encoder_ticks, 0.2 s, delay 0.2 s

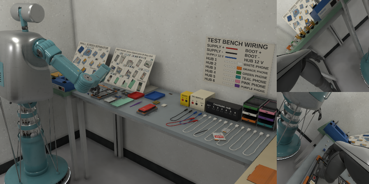R joints 24 53 -27 106 87 -76 -64, 385 -256 823, 0 0 -100, 0 100 0, 5, tips 18 32 107, 18 61 107, 7 43 74. L joints -66 -9 23 129 60 -29 -56, 80 305 720, 0 0 -100, -100 -1 0, 96, tips 15 12 123, 21 -106 124, 4 -106 125. Torso joints 295. Base. Camera -778 -1741 1543, 69 63 -36, 67 -74 -1
2317,2655,1743,3257,3040,1181,1315,5,18,32,107,18,61,107,7,43,74,1293,1941,2314,3511,2727,1718,1414,96,15,12,123,21,-106,124,4,-106,125,295,0,0,2048

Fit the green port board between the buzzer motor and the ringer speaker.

2331,2669,1755,3284,3056,1163,1343,4,18,32,107,19,60,108,7,43,74,1293,1941,2314,3511,2727,1718,1414,96,15,12,123,21,-106,124,4,-106,125,295,0,0,2048
